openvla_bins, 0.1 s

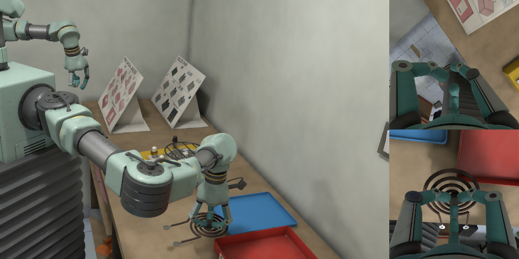R 41 266 1071, -8 91 40, -8 40 -91, 15, tips 0 -15 132, 13 7 132, -14 8 132. L -474 -182 1616, 5 80 59, 97 -19 17, 10, tips 0 -1 147, 16 -9 108, -17 -9 108. Base. Camera 756, 8 -91 -40

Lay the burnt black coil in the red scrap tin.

145 129 125 127 130 129 0 128 128 128 128 128 128 128 128 128 128 128 128 128 128 128 18 128 128 128 128 128 128 128 128 128 128 128 128
